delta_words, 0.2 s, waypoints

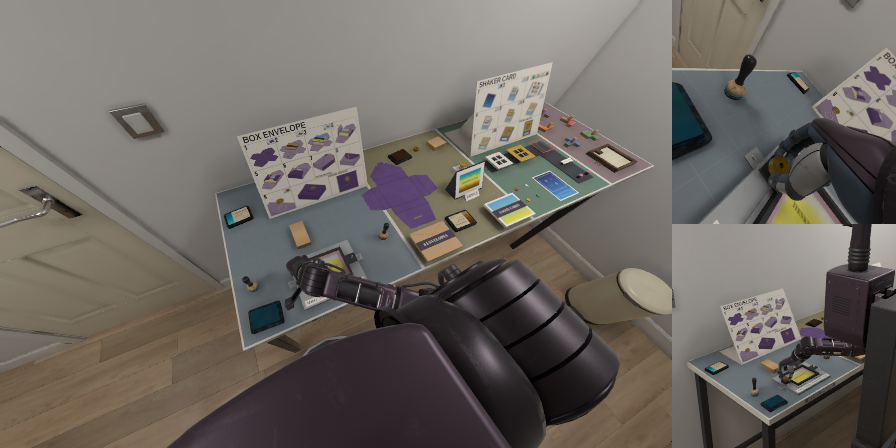R -116 669 234, 0 100 -1, -62 0 78, 18, tips 11 24 104, 20 55 105, 5 55 105, -8 33 50, -18 33 46. Base. Head -29 57. Camera 709, 0 84 54, 100 0 0

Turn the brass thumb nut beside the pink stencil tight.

R left 1 up 1 tipaway 1 cw 8 open 4t498497500i500503500m501504500r500500501l500500501 B500500500
